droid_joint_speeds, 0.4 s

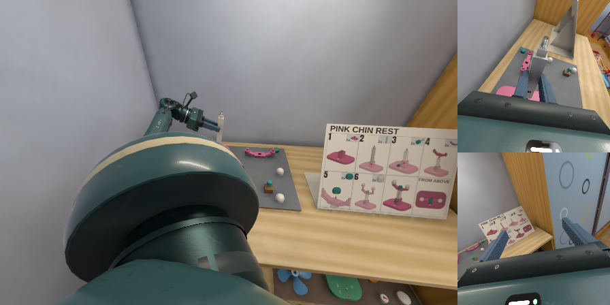R joints 16 40 18 144 -117 65 11, 428 -227 381, 86 51 -7, 51 -86 -3, 110. L joints -33 52 77 66 -71 90 -73, 253 695 188, 86 -29 -42, -32 -95 0, 21. Torso joints 343. Base. Head 68 36. Camera 61 81 526, 30 75 -59, 93 -37 0

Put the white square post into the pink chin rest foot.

[0.00, 0.00, 0.00, 0.00, 0.00, 0.00, 0.00, 0.00, 0.01, 0.00, -0.01, -0.14, 0.00, 0.04, -0.14, 0.99, 0.000, 0.000, 0.000, 0.000, 0.00, 0.00]
